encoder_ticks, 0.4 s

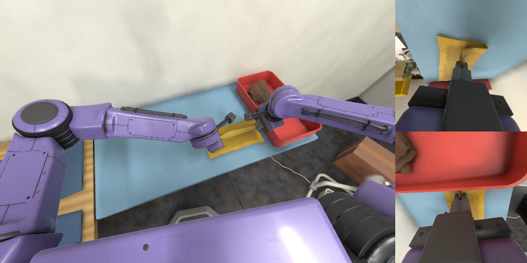R joints 132 80 35 129 -84 -79 152, 437 -326 836, 26 -4 -96, -95 -20 -25, 4. L joints 92 9 77 109 42 73 12, 401 -133 838, 32 -34 -88, 93 27 24, 4. Torso joints 679. Base. Head -10 58. Camera 118 -13 1380, 52 -9 -85, -17 -99 0
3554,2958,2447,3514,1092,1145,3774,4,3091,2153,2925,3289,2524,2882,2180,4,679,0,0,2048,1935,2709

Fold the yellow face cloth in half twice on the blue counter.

3535,3038,2414,3558,972,1173,3772,3,3079,2118,2884,3303,2437,2901,2263,0,679,0,0,2048,1935,2709
